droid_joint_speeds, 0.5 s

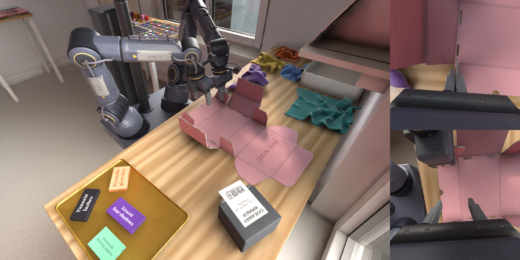R joints -24 23 24 92 -13 71 -39, 364 49 107, 0 26 -97, 100 0 0, 60. L joints -3 0 16 118 -25 61 29, 361 186 42, 17 0 -98, 0 -100 0, 2. Torso joints 249. Base. Camera 854 -476 606, -52 51 -68, 72 70 -3

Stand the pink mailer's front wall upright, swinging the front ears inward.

[0.00, 0.00, 0.00, 0.00, 0.00, 0.00, 0.00, 0.46, 0.04, 0.73, -0.07, -0.83, 0.26, 1.00, -0.20, 1.00, 0.000, 0.000, 0.000, 0.000]
